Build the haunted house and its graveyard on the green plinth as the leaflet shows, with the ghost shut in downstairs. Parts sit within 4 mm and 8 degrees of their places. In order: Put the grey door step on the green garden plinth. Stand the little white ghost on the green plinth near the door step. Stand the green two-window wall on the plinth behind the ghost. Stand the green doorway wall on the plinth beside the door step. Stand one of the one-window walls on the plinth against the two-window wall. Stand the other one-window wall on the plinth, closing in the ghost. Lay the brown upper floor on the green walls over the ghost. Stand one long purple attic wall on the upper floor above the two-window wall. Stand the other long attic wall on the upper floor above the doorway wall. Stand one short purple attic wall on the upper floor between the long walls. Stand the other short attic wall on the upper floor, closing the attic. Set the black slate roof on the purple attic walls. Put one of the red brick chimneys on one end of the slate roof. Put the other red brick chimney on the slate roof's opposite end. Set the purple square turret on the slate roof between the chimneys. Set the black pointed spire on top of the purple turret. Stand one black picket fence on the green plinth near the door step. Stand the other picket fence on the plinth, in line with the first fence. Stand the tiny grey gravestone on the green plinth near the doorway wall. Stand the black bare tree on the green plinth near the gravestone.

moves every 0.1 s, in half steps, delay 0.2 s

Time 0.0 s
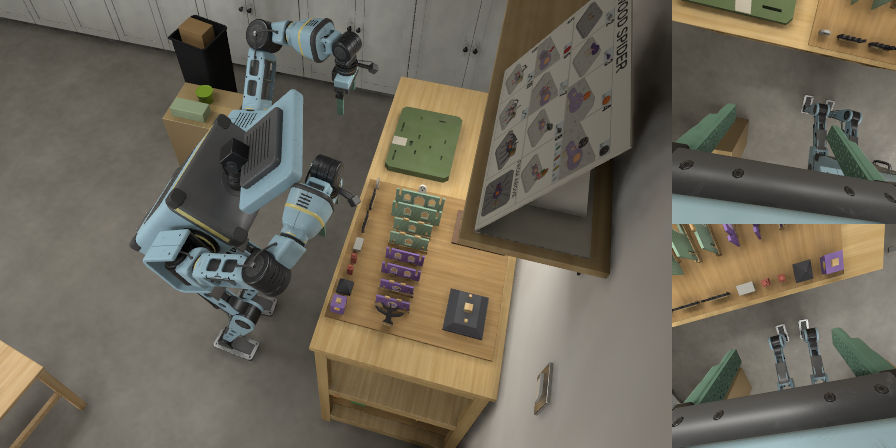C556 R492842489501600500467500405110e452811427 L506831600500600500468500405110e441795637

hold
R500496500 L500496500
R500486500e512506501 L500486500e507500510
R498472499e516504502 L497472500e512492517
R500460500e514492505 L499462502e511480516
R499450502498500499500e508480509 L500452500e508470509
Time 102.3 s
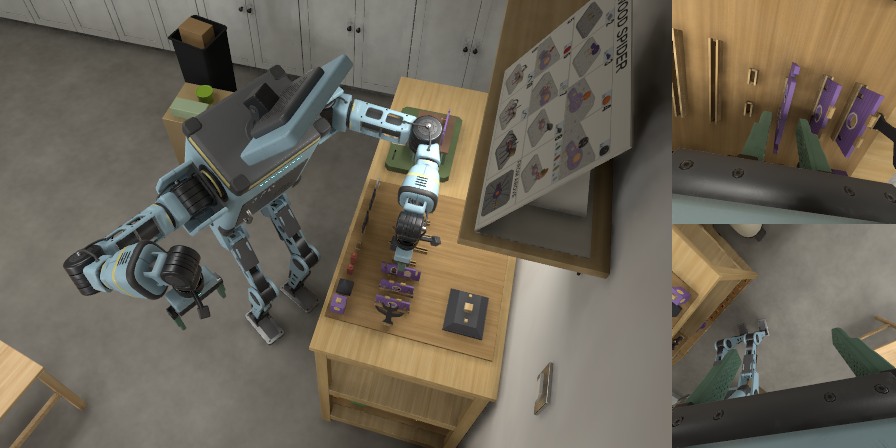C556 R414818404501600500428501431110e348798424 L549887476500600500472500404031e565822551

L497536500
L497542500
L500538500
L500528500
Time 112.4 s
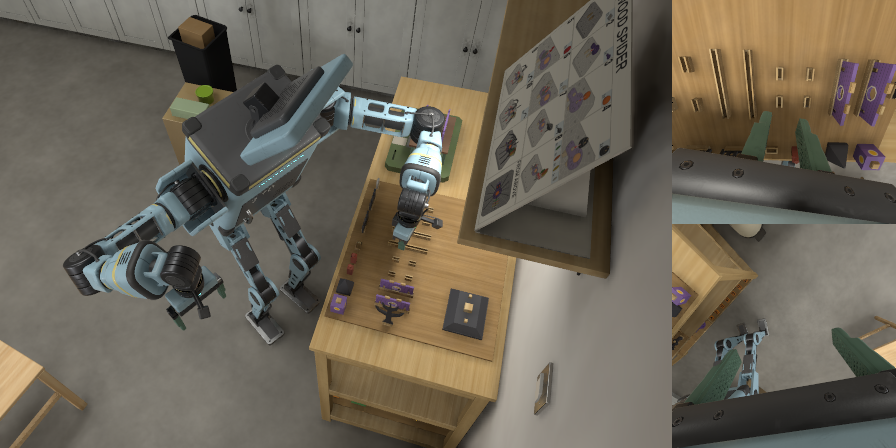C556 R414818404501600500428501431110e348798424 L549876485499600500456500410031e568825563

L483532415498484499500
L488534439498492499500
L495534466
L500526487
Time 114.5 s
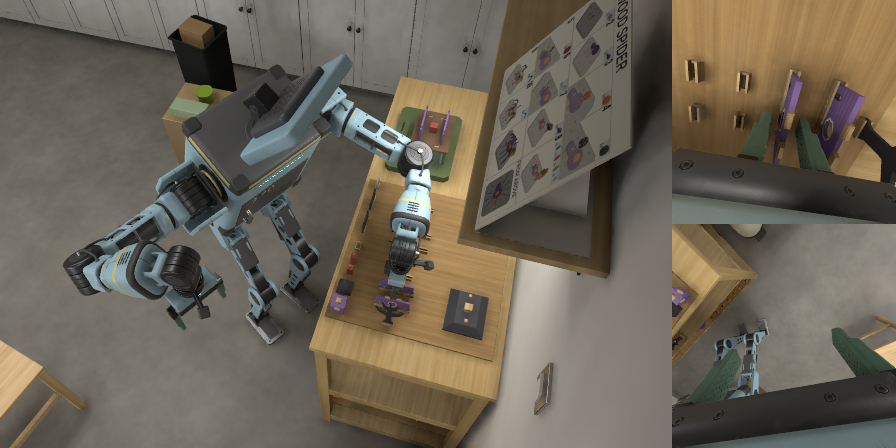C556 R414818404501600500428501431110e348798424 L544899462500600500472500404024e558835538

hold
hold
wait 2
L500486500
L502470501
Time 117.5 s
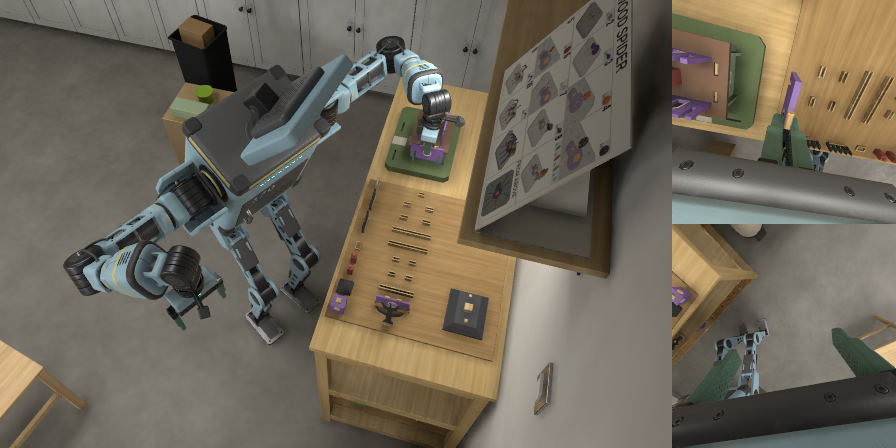C556 R414818404501600500428501431110e348798424 L574856569500600500471499404006e544815637

L530474604
L530474604e453488530
L530476604e453470527
L531478603503500500500e452458524
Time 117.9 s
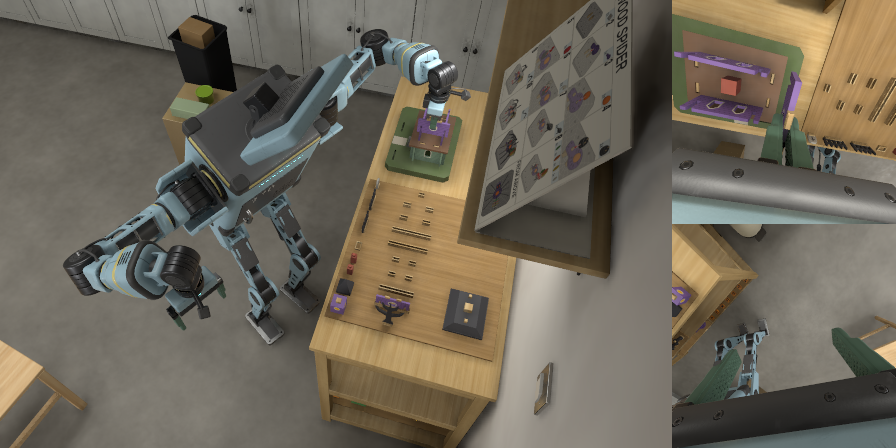C556 R414818404501600500428501431110e348798424 L580850591500600499471499404006e532816647

L531486600e461456516
L530498594e466466512
L523516577
L517530555
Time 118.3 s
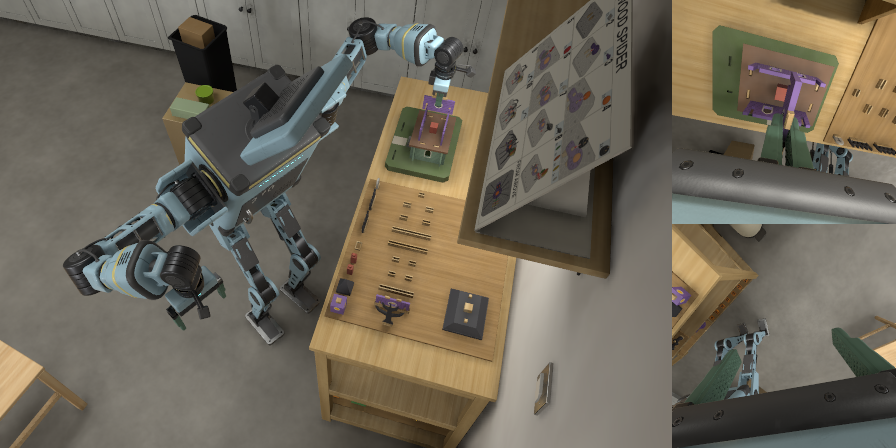C556 R414818404501600500428501431110e348798424 L586847614499600500471500404006e522808652

L510536530
L503534512
L500520503
hold
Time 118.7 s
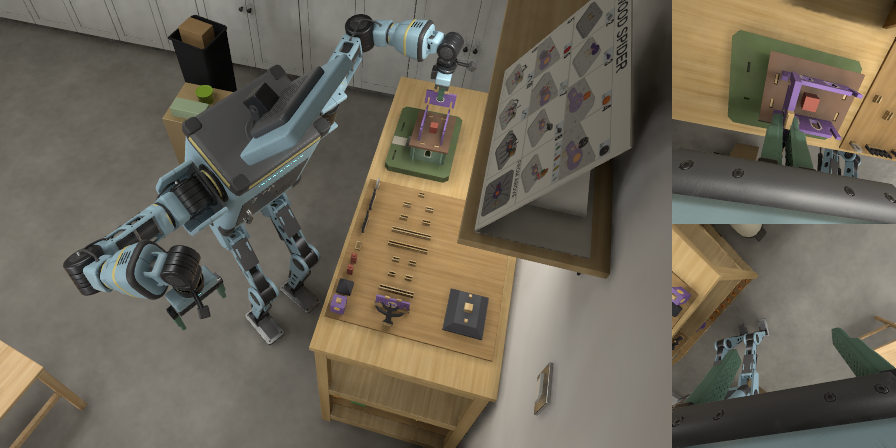C556 R414818404501600500428501431110e348798424 L589853624499600500471500404006e518806653

L498500499
hold
L500502500
L500506500
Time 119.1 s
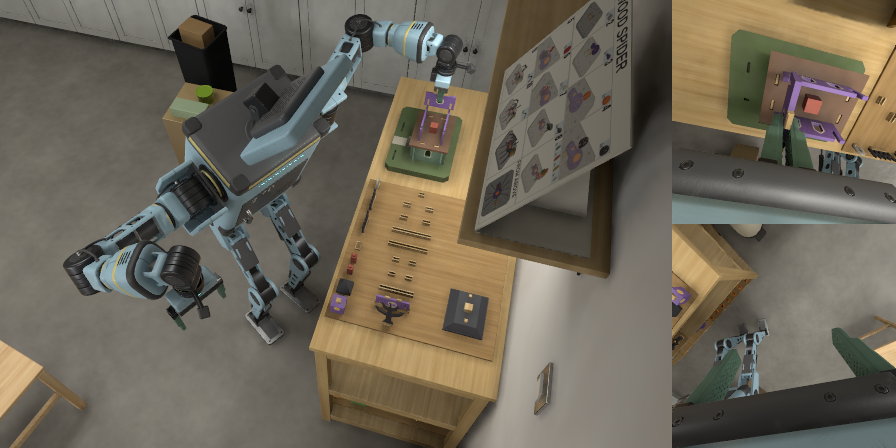C556 R414818404501600500428501431110e348798424 L589854624500600500471500404006e518806653

L498512499
L497526498
L498538499
L500534500
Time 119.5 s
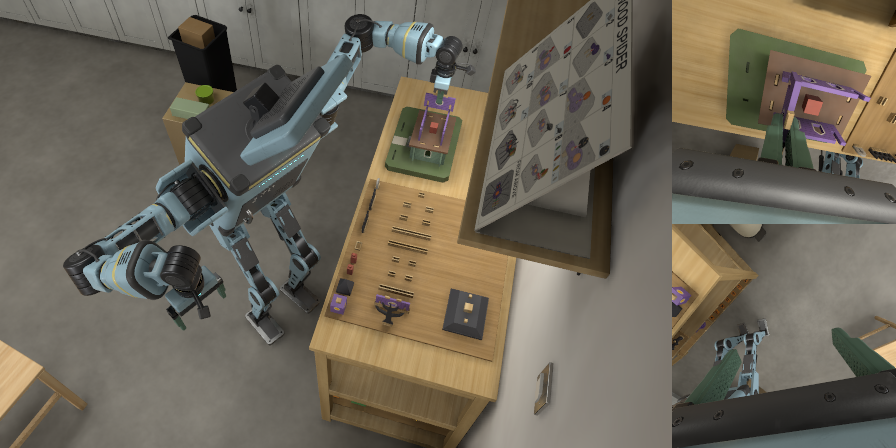C556 R414818404501600500428501431110e348798424 L589857624500600500471500404006e518806653

L500526500
L500520500
L500516500
L498514499
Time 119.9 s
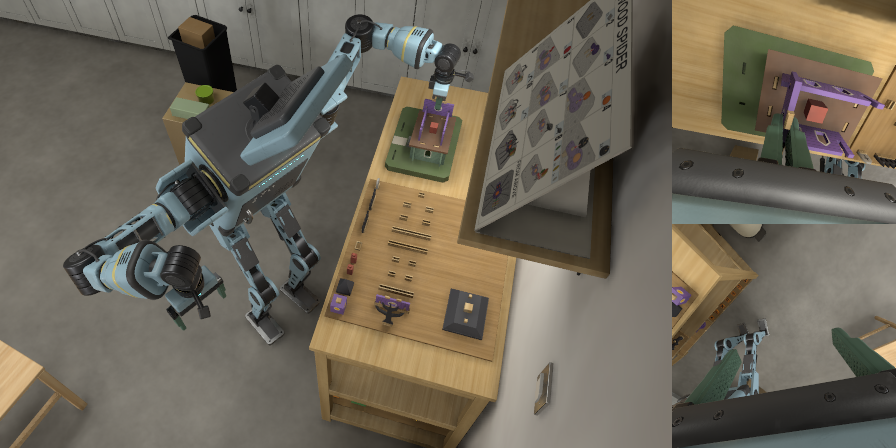C556 R414818404501600500428501431110e348798424 L589864624500600500471500404006e518807653

L498514499
L500522500
L502530501
L502528501e499510502
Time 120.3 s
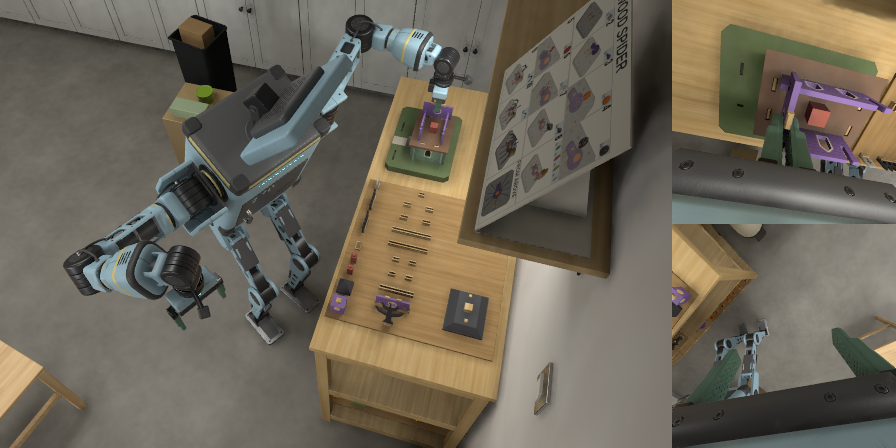C556 R414818404501600500428501431110e348798424 L589867624500600500471500404006e518807653

L500520500
L500512500
L500508500
hold
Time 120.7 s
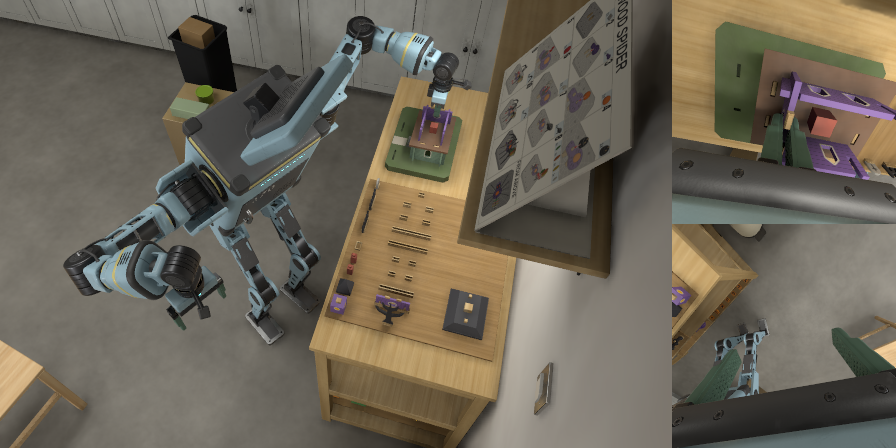C556 R414818404501600500428501431110e348798424 L589872624500600500471500404006e518808653

hold
L500506500
L500504500
hold
hold
L500500500
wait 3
L500500500500500500522
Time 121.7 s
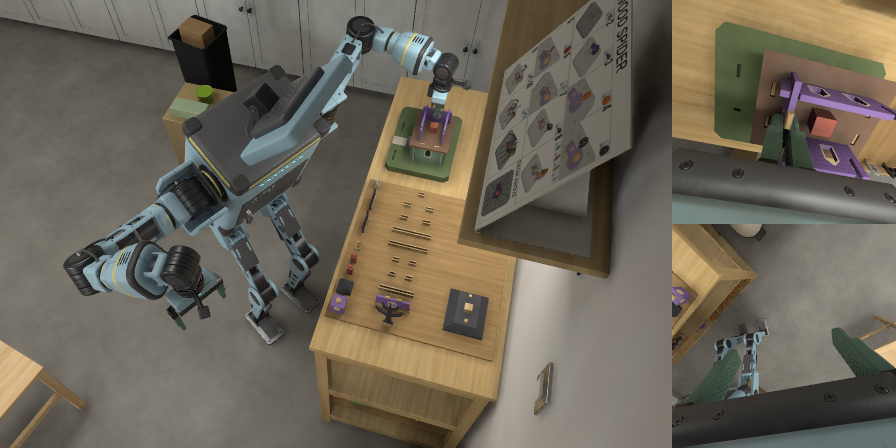C556 R414818404501600500428501431110e348798424 L589872624500600500471500404006e518808653

hold
hold
hold
L500496500
L500486500
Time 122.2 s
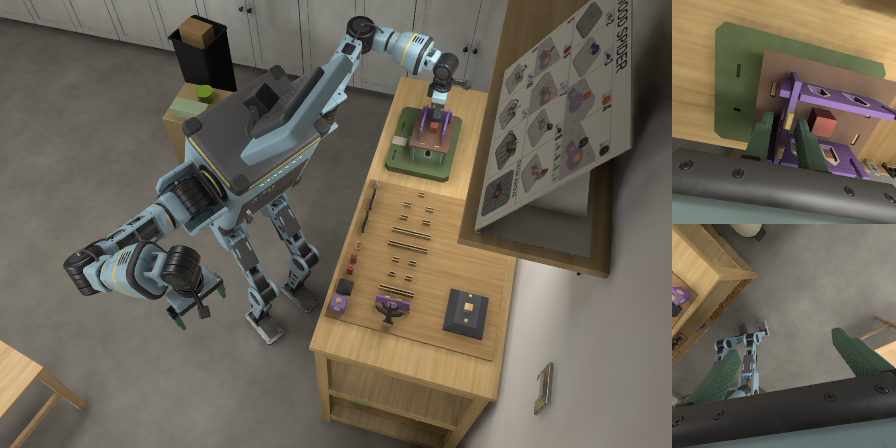C556 R414818404501600500428501431110e348798424 L589872624500600500471500404028e518808653

L500472500
L500454500
L500444497
L497448488
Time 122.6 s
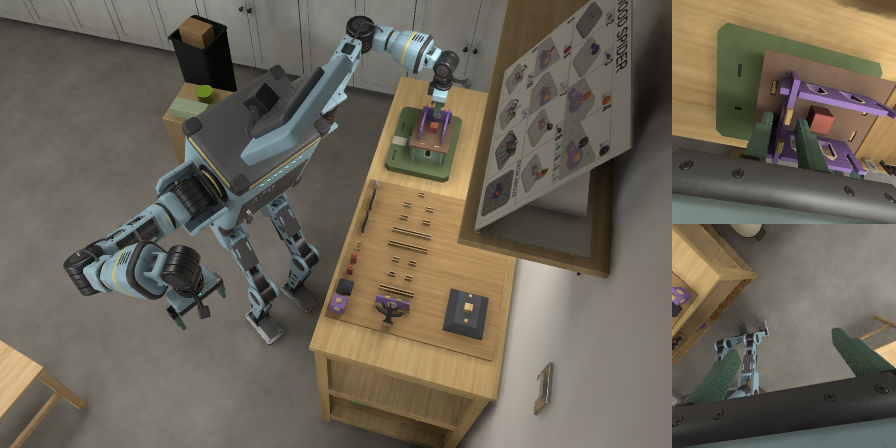C556 R414818404501600500428501431110e348798424 L589869624500600500471500404028e518808653

L491458471
L484472448e507504498
L476484428498500499500e510508497
L472496410498500496500e514504495
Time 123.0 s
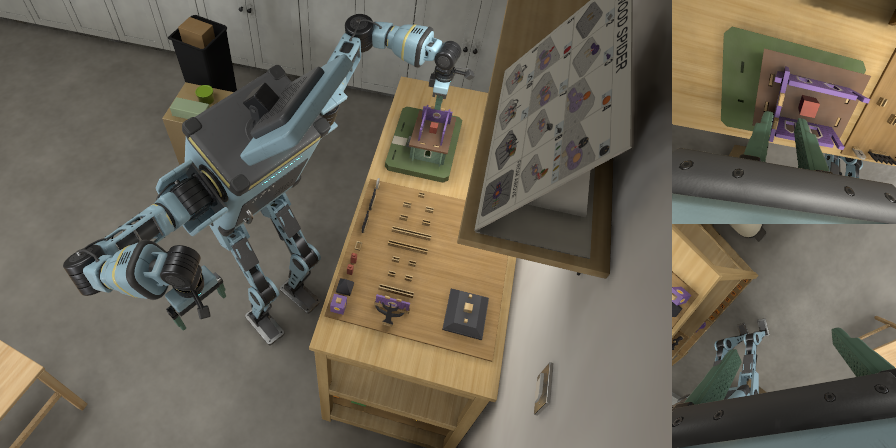C556 R414818404501600500428501431110e348798424 L588858621500600500471500404028e518806653

L469504400498500493500e522504491
L467510396498500493500e530508487
L469512397496500492500e536510482
L469514397496500492500
